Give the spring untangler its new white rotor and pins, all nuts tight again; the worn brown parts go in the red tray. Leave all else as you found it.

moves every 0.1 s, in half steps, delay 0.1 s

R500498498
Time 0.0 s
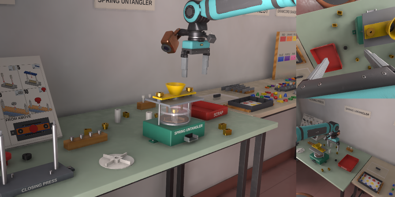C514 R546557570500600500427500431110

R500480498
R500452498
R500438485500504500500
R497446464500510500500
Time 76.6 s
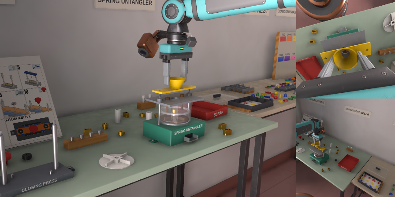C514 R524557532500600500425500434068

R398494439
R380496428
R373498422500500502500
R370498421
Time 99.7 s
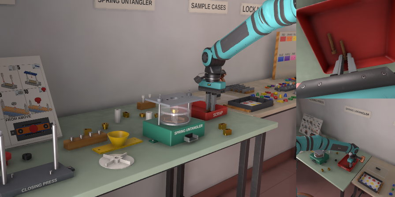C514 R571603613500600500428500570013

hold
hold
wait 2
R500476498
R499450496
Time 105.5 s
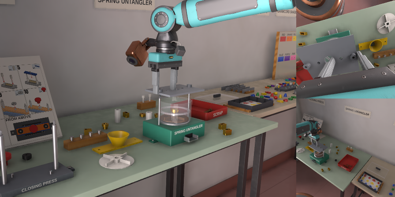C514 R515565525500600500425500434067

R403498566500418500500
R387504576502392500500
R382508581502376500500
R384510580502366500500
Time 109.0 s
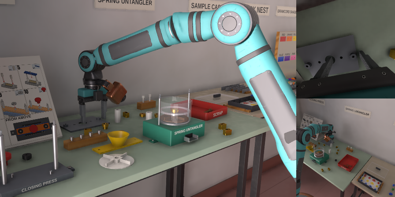C514 R449602570500600500575500566082

R538378481500616502500
R550386474500636500460
R562408466498644500460
R570424462498648500460
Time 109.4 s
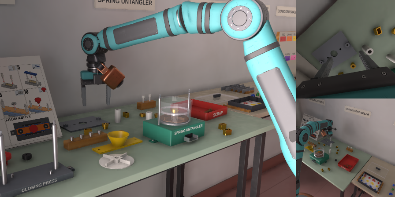C514 R453585568500600500597500524070

R574440461500648500472
R576450460500648500500
R577458458500648500500
R577464458500650500500
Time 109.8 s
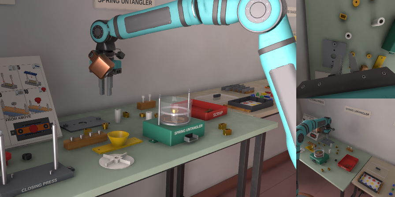C514 R463575562500600500587500450020

R577470458500650500500
R579476458500650500500
R579480458500648502500
R581482457500648502500
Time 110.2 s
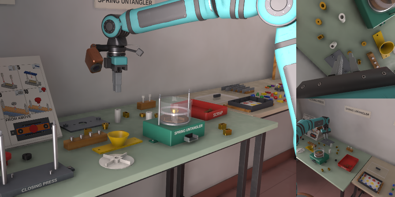C514 R474571556500600500527500404020

R582484455500648500500
R584486454500650500500
R587488452500650500500
R591490451500650500500
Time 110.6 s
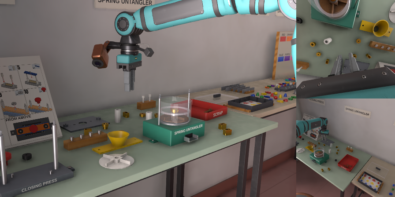C514 R486569549500600500452500412020

R598492447500648500500
R603494444500644500500
R598504447500628500500
R586516454500606500500
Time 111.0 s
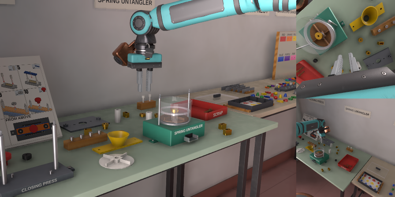C514 R498568543500600500408500461020

R560532468500570498500
R534544482
R515548491
R505546497
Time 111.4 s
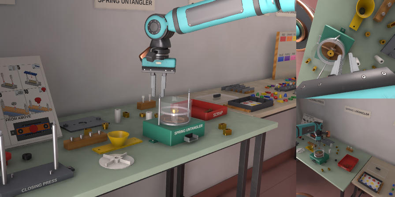C514 R511571536500600500401500516020

R505530497
R502516499
hold
hold
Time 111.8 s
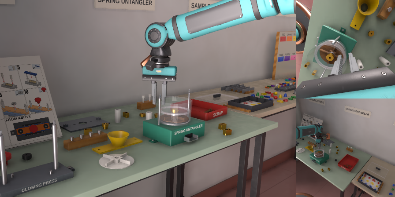C514 R511578535500600500402500518020

hold
R502498499500500500480
hold
hold
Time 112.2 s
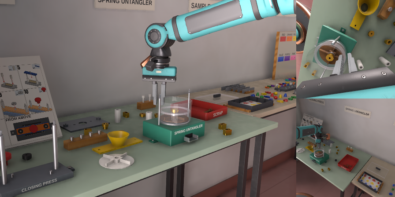C514 R511578535500600500402500518005

hold
R502498500
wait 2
R502470500
R502438500
R502394499
